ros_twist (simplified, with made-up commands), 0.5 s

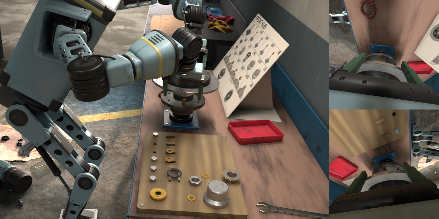R 452 -333 146, 4 34 -94, -99 15 1, 101. L 488 -94 143, -6 -34 -94, 99 -14 -1, 101. Base. Camera 346 -1474 654, 4 89 -45, 100 -1 7

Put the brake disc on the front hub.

right_twist: {linear: {x: 0.000, y: -0.001, z: -0.067}, angular: {x: 0.00, y: 0.00, z: 0.00}}
right_gripper: {position: 0.100}
left_twist: {linear: {x: -0.001, y: -0.002, z: -0.068}, angular: {x: 0.01, y: 0.00, z: -0.01}}
left_gripper: {position: 0.100}
cmd_vel: {linear: {x: 0.000, y: 0.000}, angular: {z: 0.000}}
